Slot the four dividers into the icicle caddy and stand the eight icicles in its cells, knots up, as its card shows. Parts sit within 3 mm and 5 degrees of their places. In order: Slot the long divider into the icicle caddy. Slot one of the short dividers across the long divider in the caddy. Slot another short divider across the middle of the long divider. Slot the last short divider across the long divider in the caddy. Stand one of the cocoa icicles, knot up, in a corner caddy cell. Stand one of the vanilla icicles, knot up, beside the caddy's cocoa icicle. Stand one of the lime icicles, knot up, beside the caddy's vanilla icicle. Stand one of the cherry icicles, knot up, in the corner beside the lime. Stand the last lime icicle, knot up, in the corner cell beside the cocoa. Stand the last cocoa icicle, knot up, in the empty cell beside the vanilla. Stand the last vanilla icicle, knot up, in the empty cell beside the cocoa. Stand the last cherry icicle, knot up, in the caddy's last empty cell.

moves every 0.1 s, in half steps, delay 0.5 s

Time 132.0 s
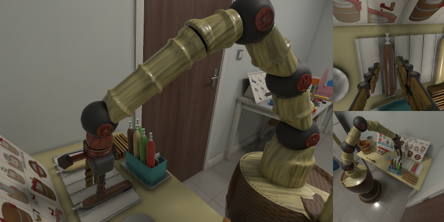C522 R453617362482596524438471573037e548492372

hold
hold
R501496502500500500463
R501496502
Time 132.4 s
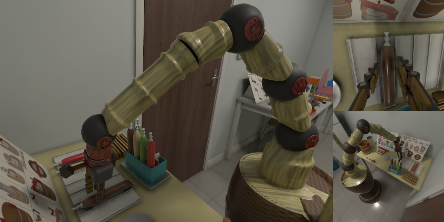C522 R451627365483596524438471573037e544497372

hold
hold
hold
hold
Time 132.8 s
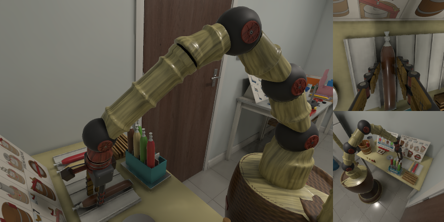C522 R451629365482596523438471573037e543498372

hold
hold
hold
hold
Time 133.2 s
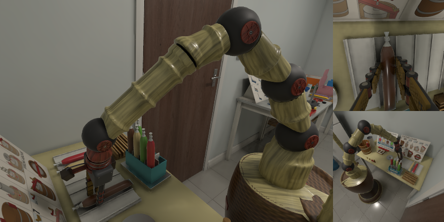C522 R451629365483596524438471573030e543498372

hold
hold
R502496504
hold
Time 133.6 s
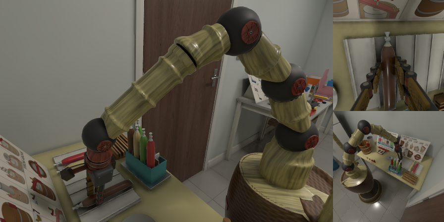C522 R451629365483596524438471573029e543498372

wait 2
R503468501
R505440502499498503500
R504406505494496505500
R505394511486496507500
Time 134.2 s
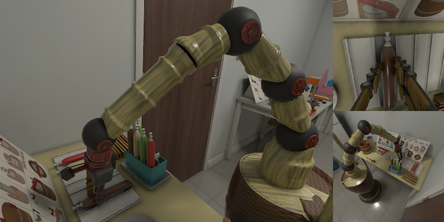C522 R451629366483596524438471573029e543498372

R501386515473494509500
R501392520467492509500
R501394520462490509500
R501396520463490511500
